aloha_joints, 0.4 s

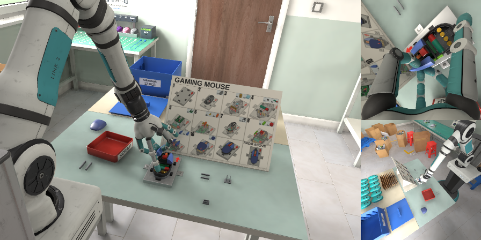R joints 4 31 118 -50 34 -44, 541 -137 61, 9 -44 -90, 13 90 -42, 12, tips 0 -15 132, 100 -32 140, 8 12 132, -8 11 132, -89 -29 145. Torso joints 686. Base. Camera -242 -345 659, 85 16 -50, 22 -97 7
[0.062, 0.546, 2.058, -0.877, 0.590, -0.766, 0.08, 0.000, -0.015, 0.132, 0.100, -0.032, 0.140, 0.008, 0.012, 0.132, -0.008, 0.011, 0.132, -0.089, -0.029, 0.145, 0.686, 0.000, 0.000, 0.000]

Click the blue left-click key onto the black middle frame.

[0.053, 0.566, 2.055, -0.907, 0.596, -0.744, 0.00, 0.000, -0.010, 0.129, 0.100, -0.032, 0.140, 0.007, 0.007, 0.129, -0.006, 0.007, 0.129, -0.089, -0.029, 0.146, 0.686, 0.000, 0.000, 0.000]
